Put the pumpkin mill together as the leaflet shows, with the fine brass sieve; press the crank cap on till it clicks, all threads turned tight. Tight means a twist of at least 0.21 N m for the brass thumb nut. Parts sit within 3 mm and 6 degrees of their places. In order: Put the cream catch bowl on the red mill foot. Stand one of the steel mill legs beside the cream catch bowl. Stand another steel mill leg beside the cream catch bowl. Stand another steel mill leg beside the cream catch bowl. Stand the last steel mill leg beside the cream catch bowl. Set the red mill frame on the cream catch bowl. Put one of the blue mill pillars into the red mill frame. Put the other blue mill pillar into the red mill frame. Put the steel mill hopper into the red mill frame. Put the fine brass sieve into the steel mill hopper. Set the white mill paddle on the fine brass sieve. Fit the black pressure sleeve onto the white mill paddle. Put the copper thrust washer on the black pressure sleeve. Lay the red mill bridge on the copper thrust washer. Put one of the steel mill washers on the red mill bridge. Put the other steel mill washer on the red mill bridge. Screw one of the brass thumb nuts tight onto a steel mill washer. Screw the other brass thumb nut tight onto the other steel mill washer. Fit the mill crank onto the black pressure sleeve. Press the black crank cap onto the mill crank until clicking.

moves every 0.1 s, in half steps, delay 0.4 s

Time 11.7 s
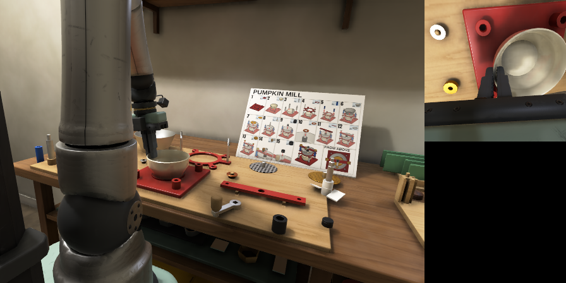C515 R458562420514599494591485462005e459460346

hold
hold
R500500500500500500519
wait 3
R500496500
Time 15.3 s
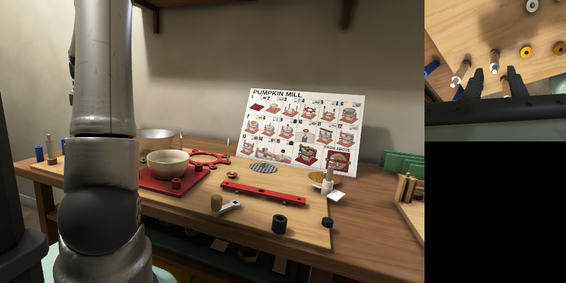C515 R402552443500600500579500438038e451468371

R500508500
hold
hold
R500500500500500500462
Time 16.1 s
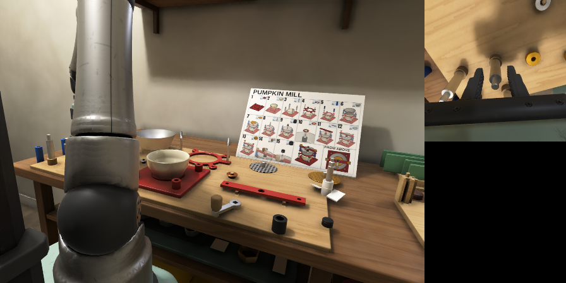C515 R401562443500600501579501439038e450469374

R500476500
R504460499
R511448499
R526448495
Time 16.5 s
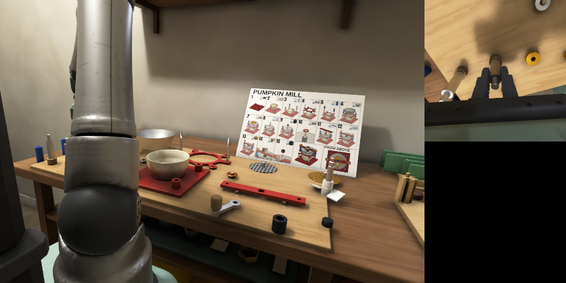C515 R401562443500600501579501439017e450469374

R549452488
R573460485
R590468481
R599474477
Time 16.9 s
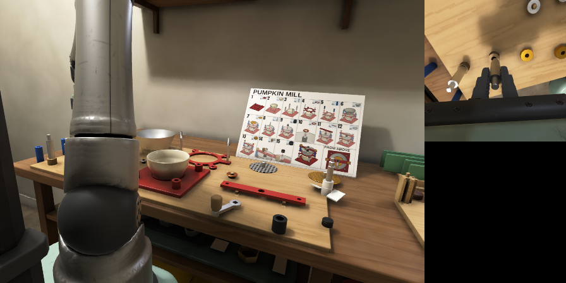C515 R403552443499600501579501439017e451467371

R602478476
R604482476
R604486476
R604488476
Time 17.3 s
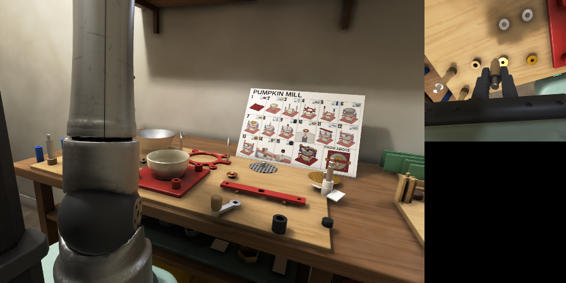C515 R420544439499600501579501439017e456463360

R605488479
R605490479
R606492477
R606496477
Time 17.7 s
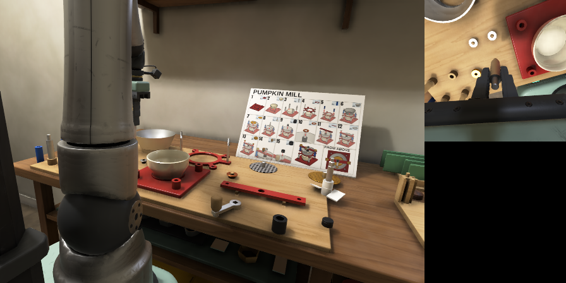C515 R443541434499600501579501439017e459460348

R604502476
R597514479
R588524481
R570534486
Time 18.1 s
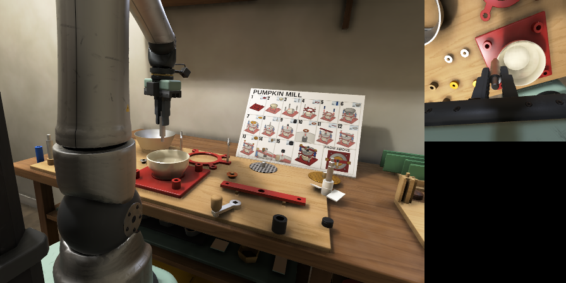C515 R467539429499600501579501439017e460459341

R548540490
R526540495
R511534497
R502522499
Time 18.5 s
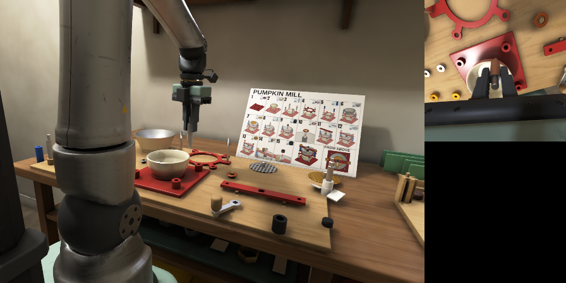C515 R487543425499600501579501439017e462459341

R500508500
hold
hold
R500500500
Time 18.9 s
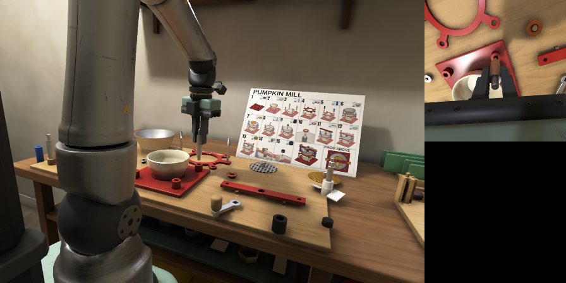C515 R493551424500600501579501439017e464460344

R500506500498500499500
R500510500
R500510500
R500508500
R500510500
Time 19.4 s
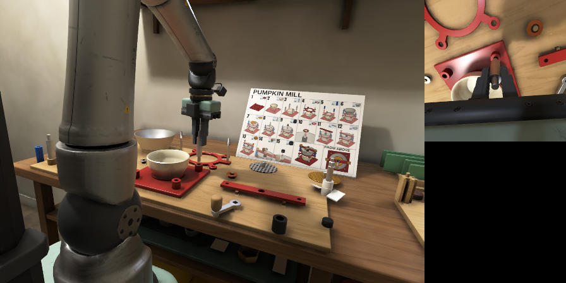C515 R493552424500600501579501439017e464460344

R500510500
R500510500
R500510500
R500510500
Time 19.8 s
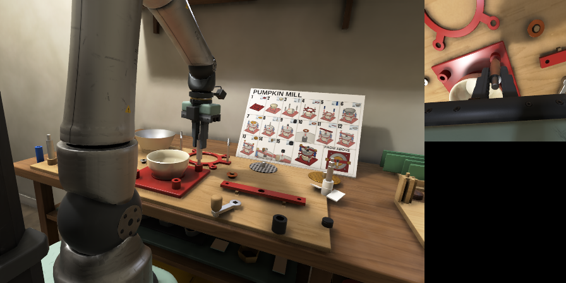C515 R493554424500600500579500439017e465460345

R500508500
R500508500
R500508500
hold
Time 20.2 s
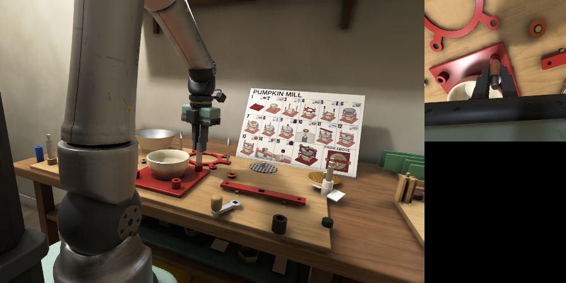C515 R493557424500600500579500439017e465460346

hold
R500502500500500500515
hold
hold
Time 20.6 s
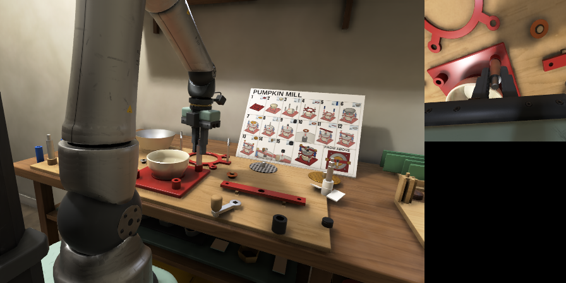C515 R493558424500600500579500439017e465460347

hold
R500490500
R500476500
R498462499500500500506
R498450499500498500500
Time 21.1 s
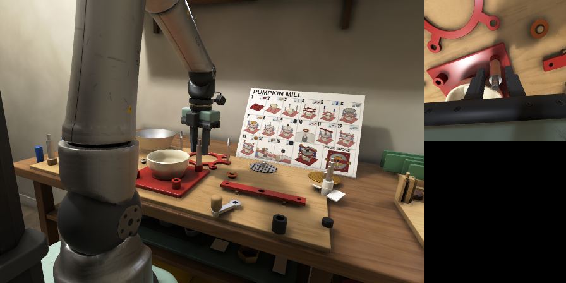C515 R493559424500600500579500439032e465460347

R489446501500494500500
R475446501500490500500
R454454502500488500500
R432464500500488500500
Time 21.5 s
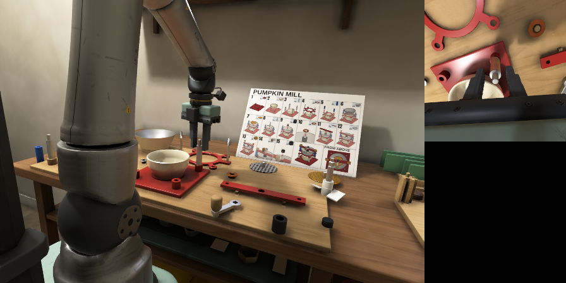C515 R492554424500600500579500439038e465460345

R413474501498488499500
R402484502498486499500
R396492503500486500500
R394498502499488502500
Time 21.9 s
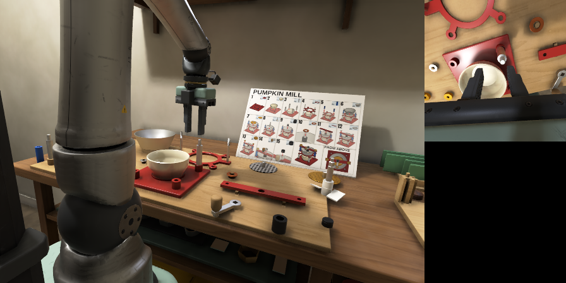C515 R487542424500600500583500444038e462459340

R394500502499488502500
R396500503500488500500
R396500501500488500500
R396502503499488502500
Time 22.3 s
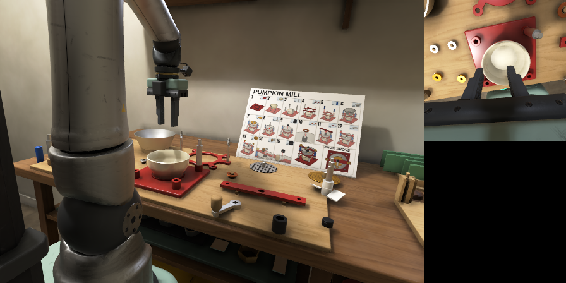C515 R466538424501600500588499453038e459459336

R396502503499486502500
R394502502502486501500
R394504502502488501500
R396506503499488502500
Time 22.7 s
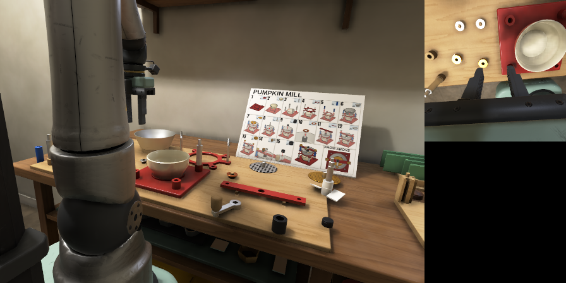C515 R442538424501600500592499461038e458459338

R402508502499488502500
R410514502500488500500
R423520502500488500500
R442526501499486502500
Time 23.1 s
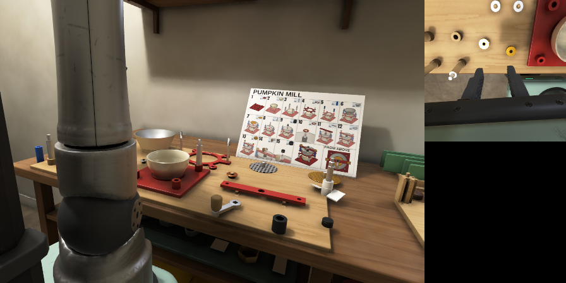C515 R419539425501600500595499470038e456460345

R461526500501488502500
R481526501502492501500
R492520500500496500500
hold
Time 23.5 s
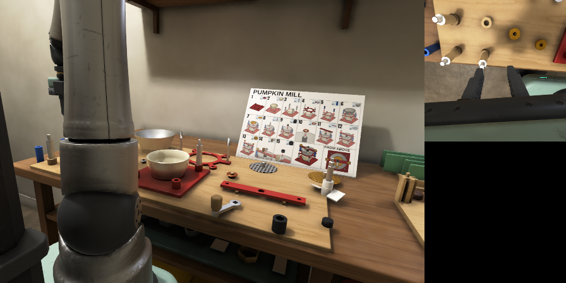C515 R399542425501600499598499479038e453462356

hold
hold
R502512501
R502528499
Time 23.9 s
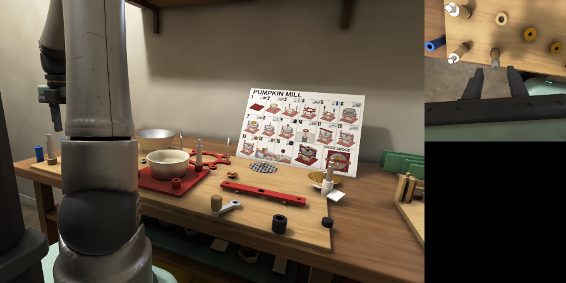C515 R393547425500600500599500486038e451463360

R501540498
R501546498
R500544500
R501536498
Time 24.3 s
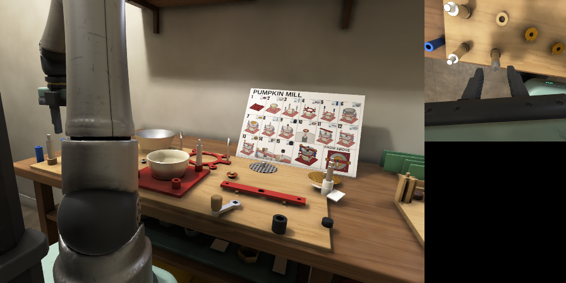C515 R394549425500600500599500486038e451463360

R501524498
R500516500
R500508500
R500504500
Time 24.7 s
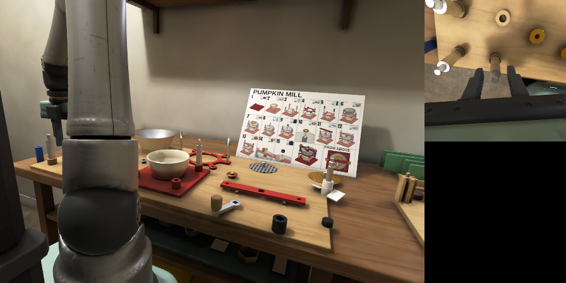C515 R394559425500600500599500486038e450465363

hold
hold
R500500500500500500462
hold
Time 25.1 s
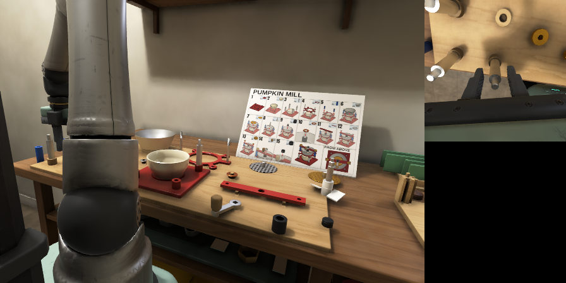C515 R394562425500600500599500486038e450465365

hold
hold
hold
hold
hold
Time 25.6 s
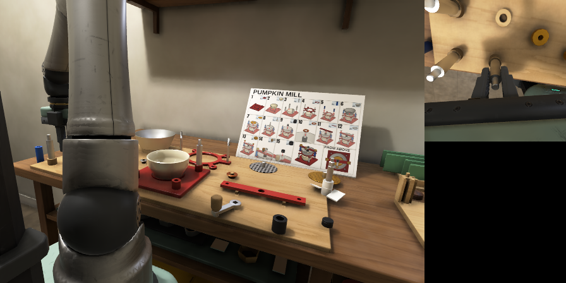C515 R394562425500600500599500486017e450465365

Re491498489
R500492500
R500478500
R504462499
R507450496
R523448492
R543452485
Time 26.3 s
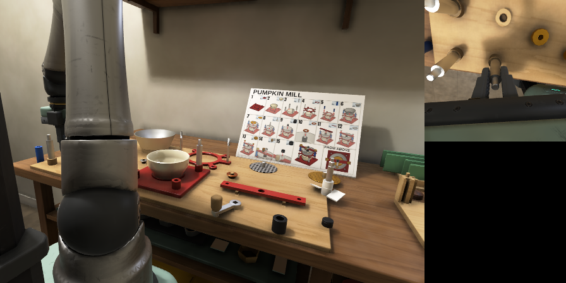C515 R394561424500600500599500486017e449465363

R565460474
R584466467
R593472463500500500500
R595478462
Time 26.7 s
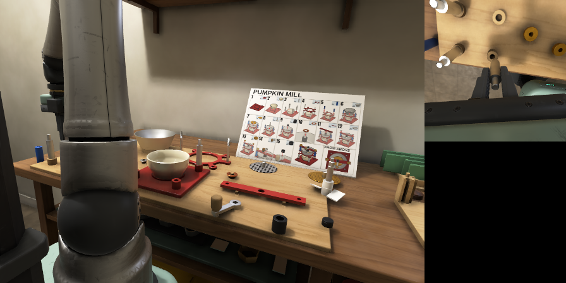C515 R396552424500600500599500486017e451463358

R597482462
R599484463
R600486461
R600488461
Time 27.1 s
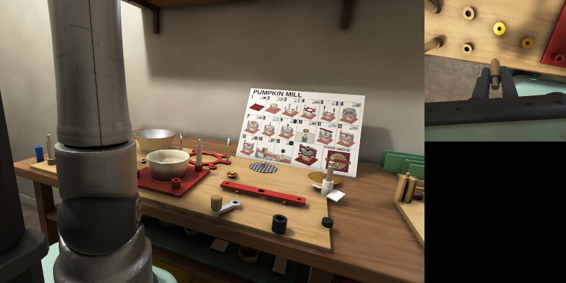C515 R413544417500600500599500486017e455459341

R600490461
R599492463
R599496463
R601502463e505506466
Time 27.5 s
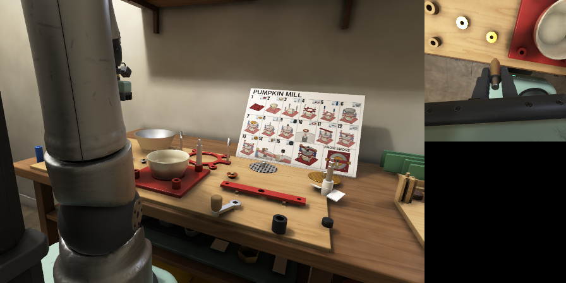C515 R435540409499600500599501486017e457459323

R598512469
R588524474
R570534478e509500498
R549540486
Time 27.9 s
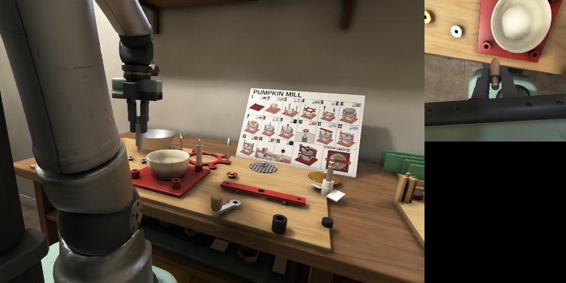C515 R457539400499600500599501486017e457461311

R529540493
R513534497
R504522499
R500510500
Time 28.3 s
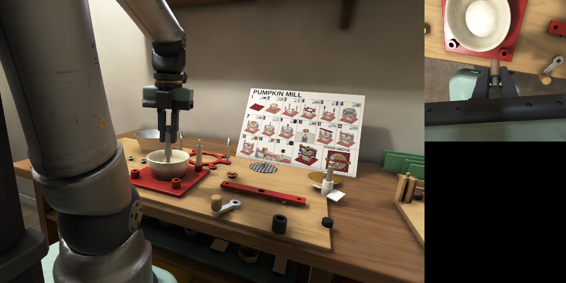C515 R476544394499600500599501486017e458462308

hold
hold
hold
R500502500
